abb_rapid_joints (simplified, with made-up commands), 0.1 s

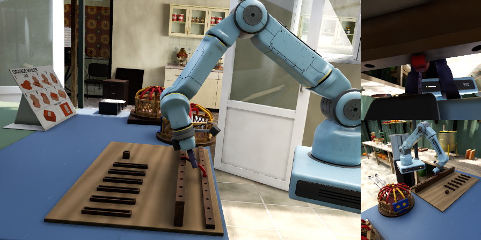R joints -21 50 10 100 -22 61 -4, 462 222 65, -35 -13 -93, 35 -94 0, 20. Torso joints 574. Base. Camera 188 1093 393, 35 -91 -21, -93 -37 7
MoveAbsJ [-20.5,49.6,10.4,100.2,-22.2,61.4,-3.7], v10, fine, tool0;
g_MoveTo 19.8;
Set_torso [574.0];
Set_base [0.0,0.0,0.0];

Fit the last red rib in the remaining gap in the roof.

MoveAbsJ [-20.5,49.6,10.3,100.2,-21.9,61.4,-3.4], v10, fine, tool0;
g_MoveTo 0.0;
Set_base [-0.2,-0.1,0.0];
